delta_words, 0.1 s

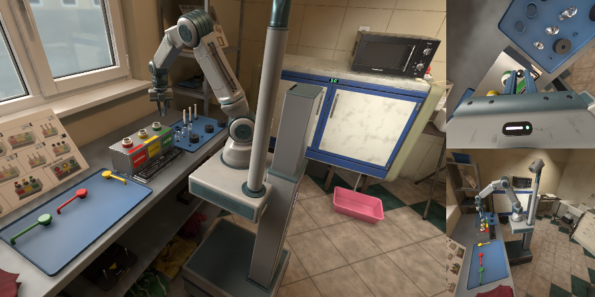R -283 484 1108, 0 100 1, 96 0 29, 16. Base. Camera 1483, 2 52 85, 100 -5 0

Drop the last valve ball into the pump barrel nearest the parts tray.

R left 17 down 5 near 38 tipnear 1 ccw 5 close 16 B500500500
